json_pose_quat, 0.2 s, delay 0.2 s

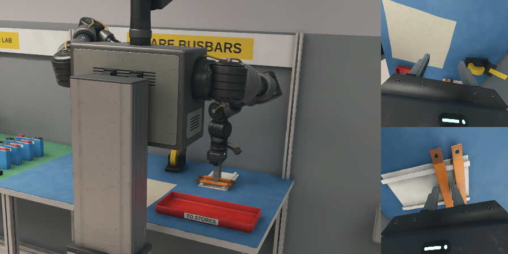R 530 -105 907, 0 0 -100, -100 -4 0, 30. L 420 201 1092, 0 1 -100, 100 0 0, 70. Base. Camera -1039 -588 1514, 91 35 -23, 37 -93 4
{"right": {"position": [0.530, -0.105, 0.907], "rotation": [0.001, -0.720, 0.693, 0.000], "gripper": 0.030}, "left": {"position": [0.420, 0.201, 1.092], "rotation": [0.003, -0.707, -0.707, 0.000], "gripper": 0.070}, "base": [0.000, 0.000, 0.000]}

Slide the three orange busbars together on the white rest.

{"right": {"rotation": [0.000, -0.721, 0.693, 0.000], "gripper": 0.000}}
